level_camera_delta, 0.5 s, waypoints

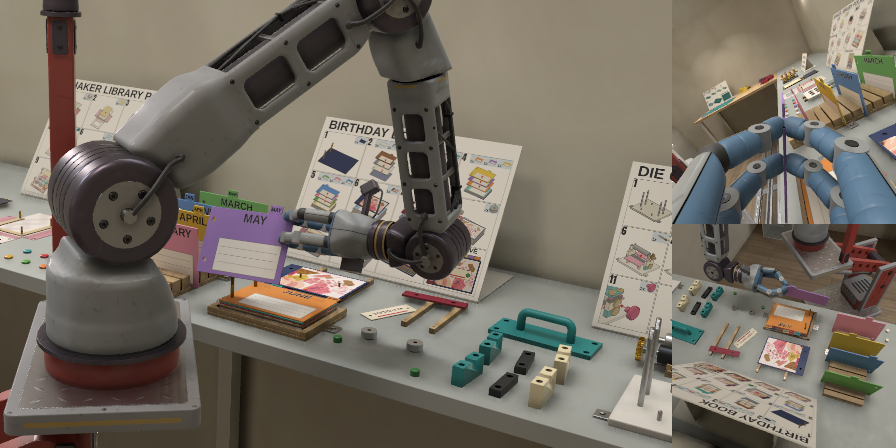R -47 397 1380, -86 9 49, 48 44 76, 0, tips 19 -5 146, 18 6 146, -18 6 146, -18 -5 145. Base. Camera 557, 2 27 96, 100 -6 0

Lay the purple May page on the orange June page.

R542529517430507531500t500529480i500459467m500460469r500540469 B500500500
